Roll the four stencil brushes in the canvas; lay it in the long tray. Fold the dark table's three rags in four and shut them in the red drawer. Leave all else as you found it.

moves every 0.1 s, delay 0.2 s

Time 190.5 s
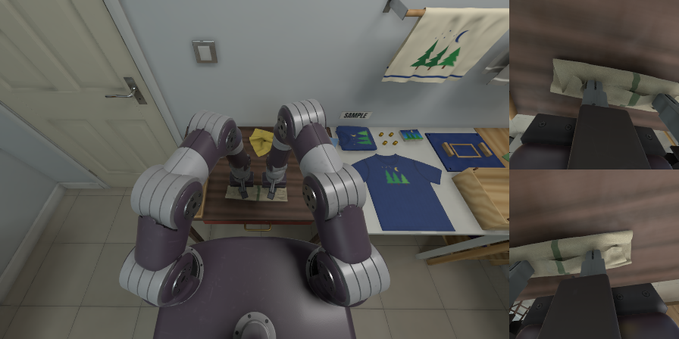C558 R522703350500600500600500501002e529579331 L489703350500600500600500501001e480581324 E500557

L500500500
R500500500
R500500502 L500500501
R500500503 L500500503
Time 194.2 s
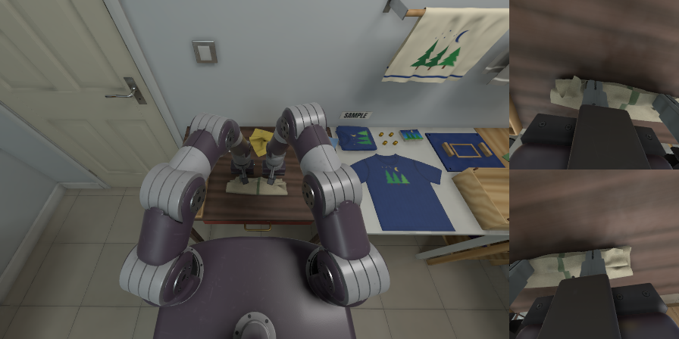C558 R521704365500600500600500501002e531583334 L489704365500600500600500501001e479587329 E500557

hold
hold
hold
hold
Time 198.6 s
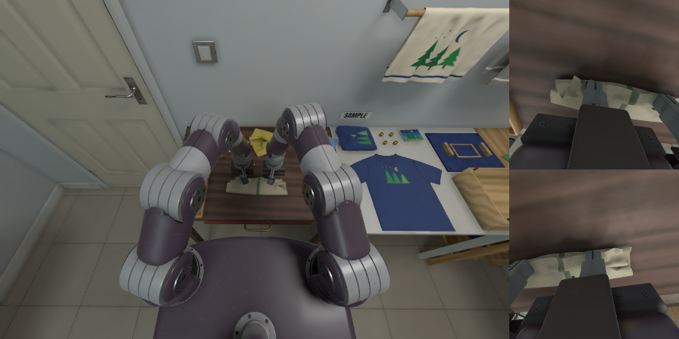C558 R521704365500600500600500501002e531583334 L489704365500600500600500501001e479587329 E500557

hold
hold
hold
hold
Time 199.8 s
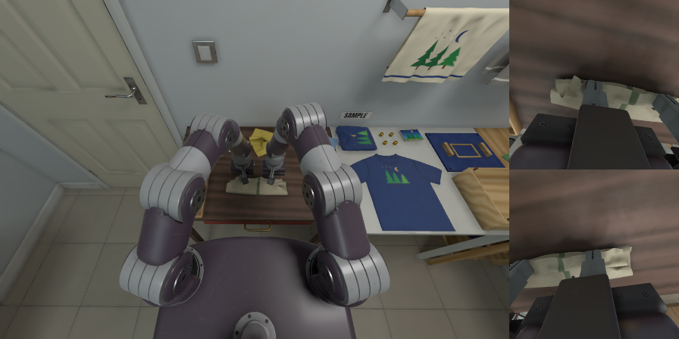C558 R521704365500600500600500501002e531583334 L489704365500600500600500501001e479587329 E500557

hold
R501500500500500500510 L498499499500500500510
R502500500 L497499499
R503500499 L497499499
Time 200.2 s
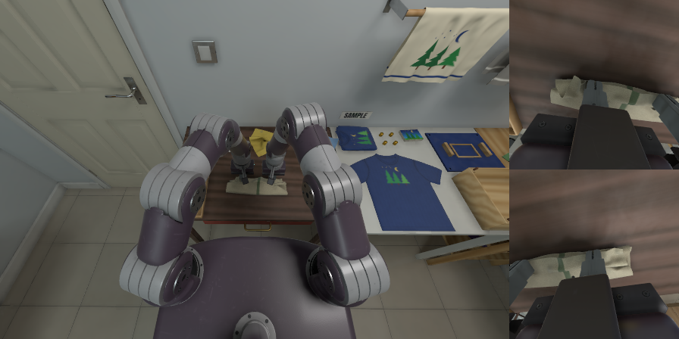C558 R521704365500600500600500501002e531583334 L489704365500600500600500501001e479587329 E500557

R503500499500500500507 L497499499500500500507
R503500499 L497499499
R503500499500500500506 L497499499500500500506
R503500498 L497499500
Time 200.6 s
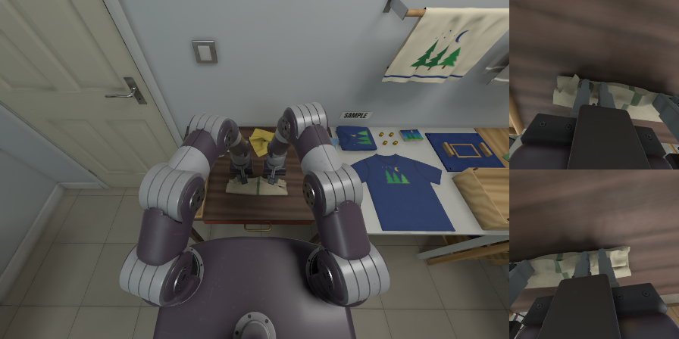C558 R522704365500600500600500501018e532583335 L488704364500600500600500501018e478587329 E500557

R503500499 L497500500
hold
hold
hold
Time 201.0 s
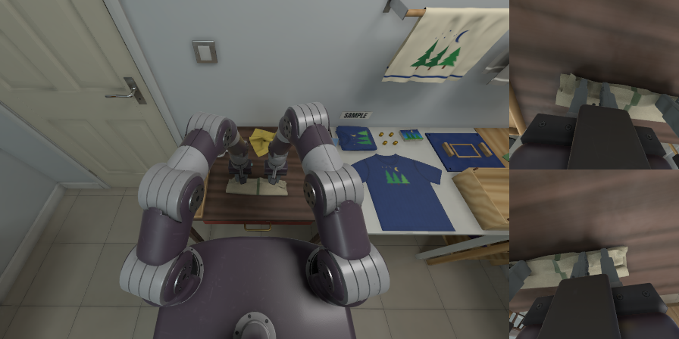C558 R524704365499600499600501501024e533583335 L487704364500600500600500501024e477587329 E500557

R498493498 L502492498
R496487497501500499497 L504486497500500500497
R494483493 L506482492
R494484486 L505483484500500500497
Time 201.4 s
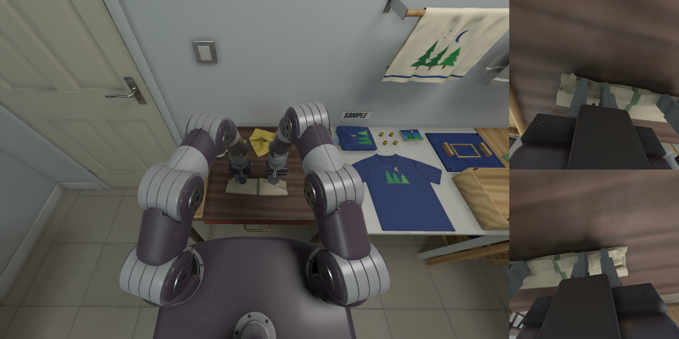C558 R524703364500600499600501501024e533583334 L487703364500600500600500501024e477586328 E500557

R496489477 L504489477
R498497472499500500497 L501497473
R499504476 L500503477
R499508485 L500508484
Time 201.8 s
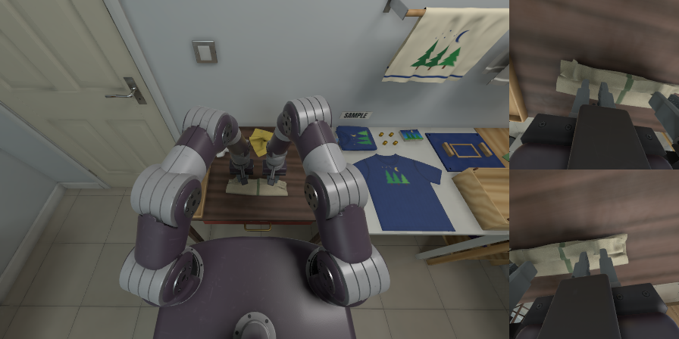C558 R522697361500600501600500501022e531576331 L489697360500600500600500501019e478579325 E500557

R500511492500500500500 L500511491
R500512495 L499512495
R500510497 L500510497
R500507498 L500507498
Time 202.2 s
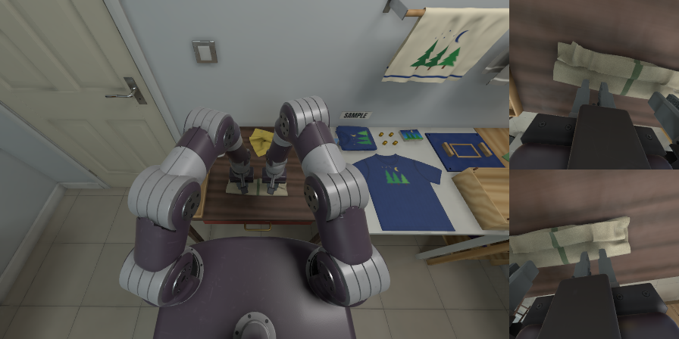C558 R522700353500600500600500501019e529576331 L489700352500600500600500501019e480579324 E500557

R500503498 L500503499
hold
hold
L500499499
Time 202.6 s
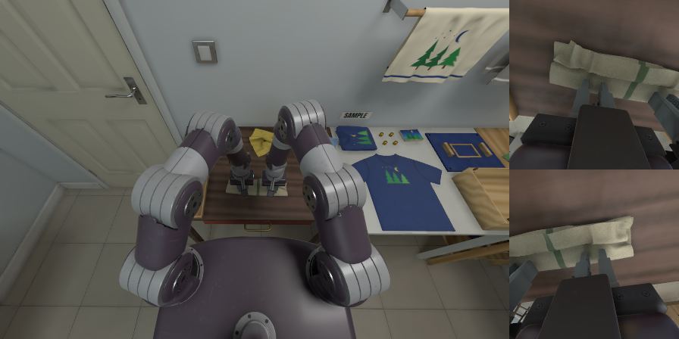C558 R522704352500600500600500501019e529579331 L489703351500600500600500501019e480582324 E500557

hold
hold
hold
L500500499
R500500499
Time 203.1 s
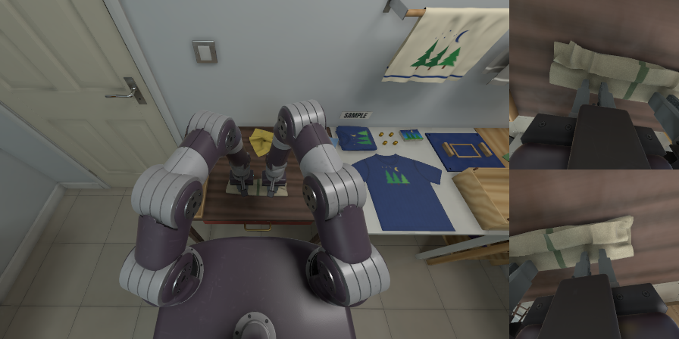C558 R522703352500600500600500501019e529579331 L489703351500600500600500501019e480582324 E500557

L500500499
R500501500 L500500499
L500501500
R500501500 L500501501
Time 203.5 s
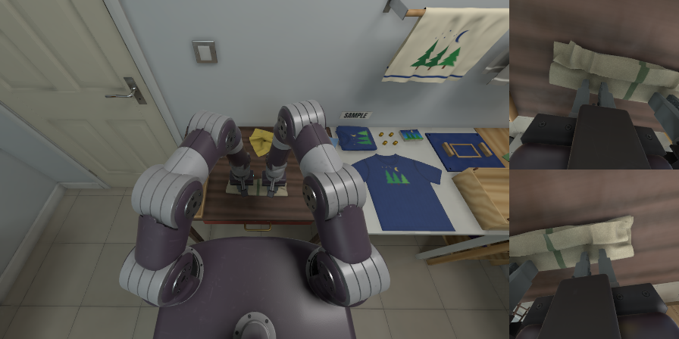C558 R522704352500600500600500501019e529579331 L489703351500600500600500501019e480582324 E500557

R500501502 L500500502
R500500504 L500501504
R500500505 L500501506
R500500507 L500500507
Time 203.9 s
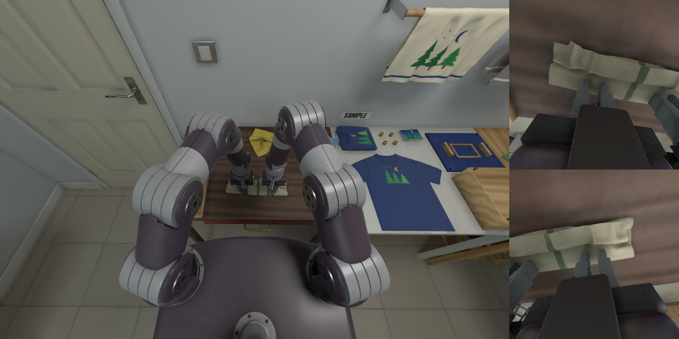C558 R522704353500600500600500501018e529580332 L489704352500600500600500501019e480582325 E500557

R500501508 L500500508
R501501509 L500500509
R501500509 L500500509
R500500510 L500500510
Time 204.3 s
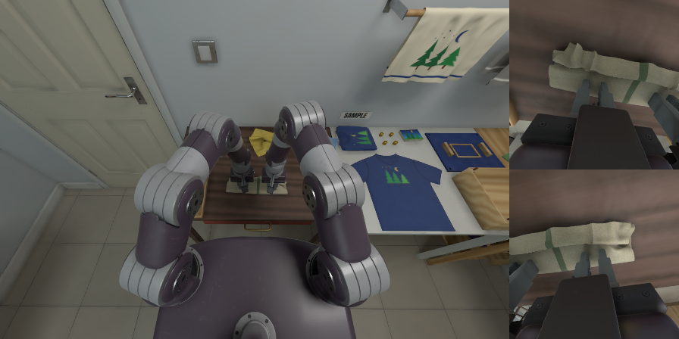C558 R521704356500600500600500501018e529580332 L489704355500600500600500501019e480583326 E500557

R500500510 L500500509
R500500508 L500500508
R500500507 L499500507
R500500506 L499500506
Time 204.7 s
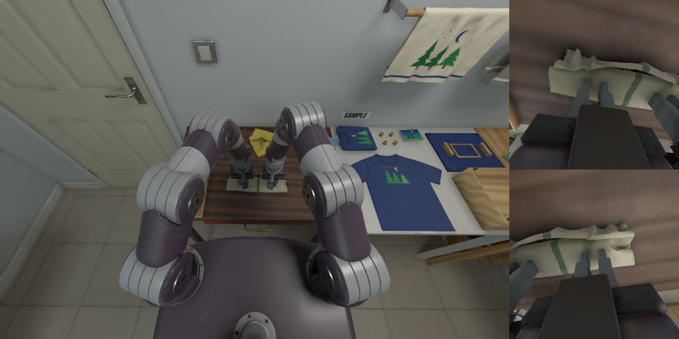C558 R522704360500600500600500501019e530582333 L489704360500600500600500501019e479585327 E500557

R500500505 L500500504
R500500503 L500500502
R500500501
hold
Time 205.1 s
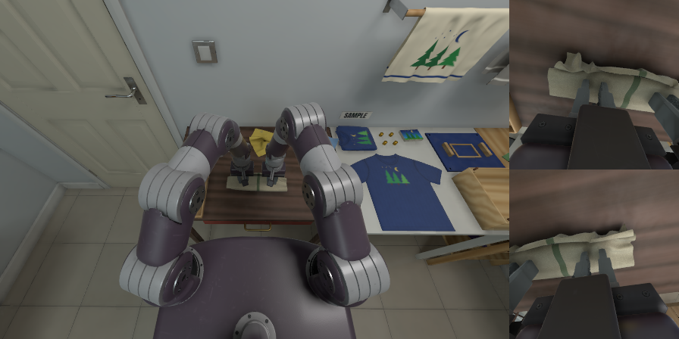C558 R521704363500600500600500501019e530583334 L489704362500600500600500501019e479586328 E500557

hold
hold
hold
hold
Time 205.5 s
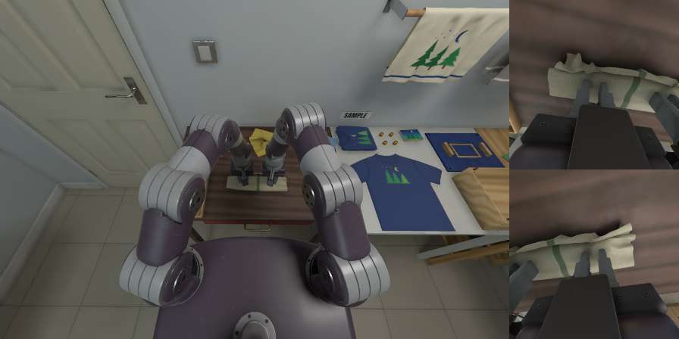C558 R521704363500600500600500501019e530583334 L489704363500600500600500501019e479586328 E500557

R500496499 L500496500
R500490500 L500490501
R500483501 L500483503
R500479503 L499480504
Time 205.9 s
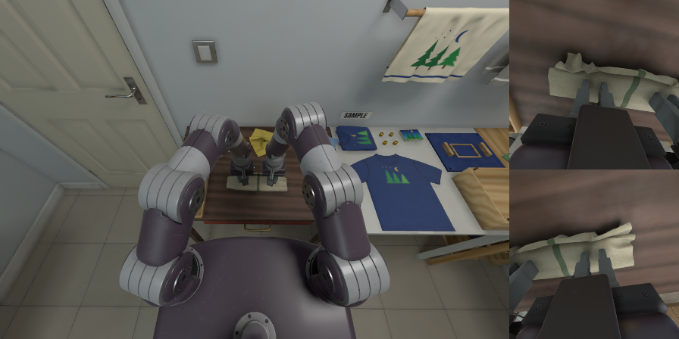C558 R521703363500600500600500501019e531583334 L489703363500600500600500501019e479586328 E500557

R500480508 L500480508
R501484512 L500484512
R501490513 L500489513
R500494510 L500494511
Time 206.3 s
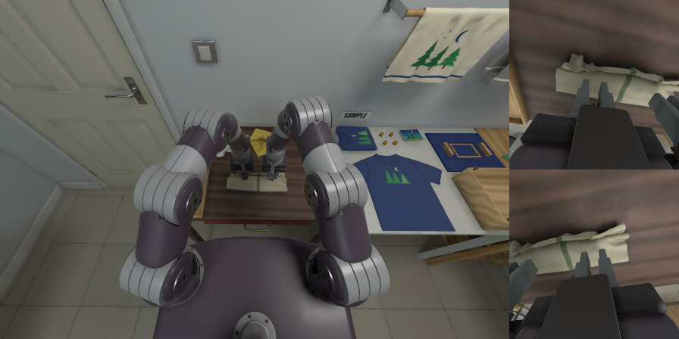C558 R521695366500600500600500501019e531577332 L489695366500600500600500501019e478581327 E500557

R500497505 L500497505
R500498501
L500498499
hold
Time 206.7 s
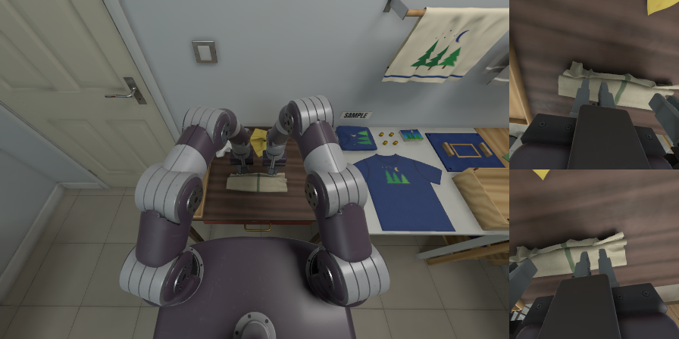C558 R522693369500600500600500501019e532577332 L489693369500600500600500501019e477581327 E500557

hold
hold
R500500502 L500500502
R500500506500500500508 L500500506501500500508
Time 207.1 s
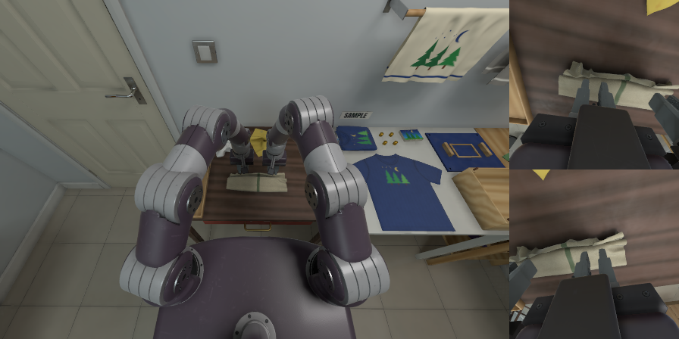C558 R521693370500600500600500501019e532577332 L489693370500600500600500501019e477581328 E500557

R500501513 L500501513
R500502518501500500508 L500502518500500500508
R501502522 L500503522
R501502523500500500508 L500503523500500500507
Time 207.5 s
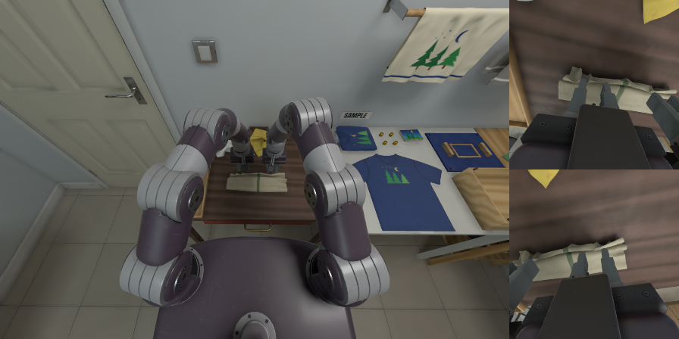C558 R521694374500600500600500501034e532579334 L489694374500600500600500501034e477583329 E500557

R501502522 L500502522
R501502520 L500502520
R500501515 L500501514
R500501509 L500501509
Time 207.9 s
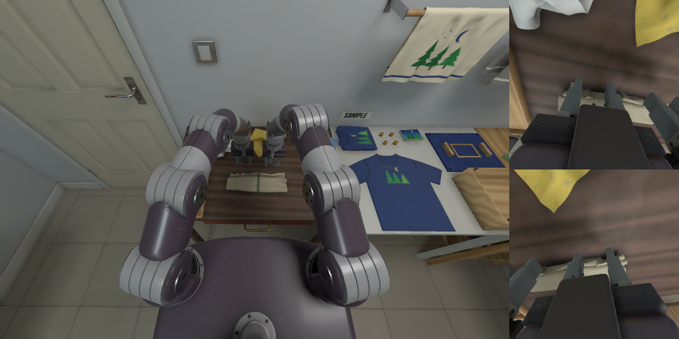C558 R521695383500600499600500501042e533586336 L489695383500600499600500501041e476590332 E500557

R500500504
L500499500
hold
L500499499
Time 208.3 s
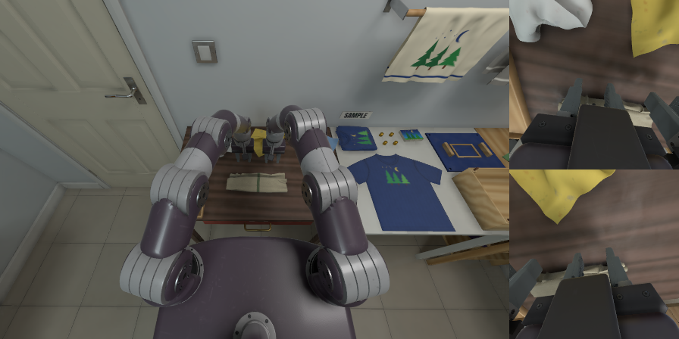C558 R521696387500600500600500501042e534590338 L489696387500600500600500501041e476594334 E500557

hold
R500499497500498500500 L499499500501502499500
R500498495500495500505 L498499500501506499500
R500497493500490500500 L496498500501511498500
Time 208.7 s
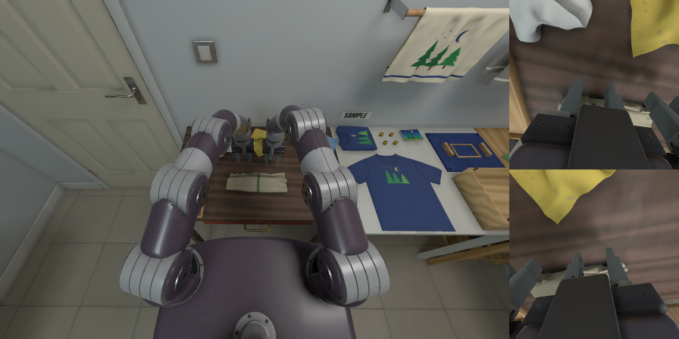C558 R521696387500600500600500501042e534590338 L489696387500600500600500500041e476594334 E500557

R500497491500487500504 L494498500502514497496
R500497489500485500500 L493498501502516496500
R500496488500485500503 L493498501502517496497
R501496487500484500500 L492498501502518496500
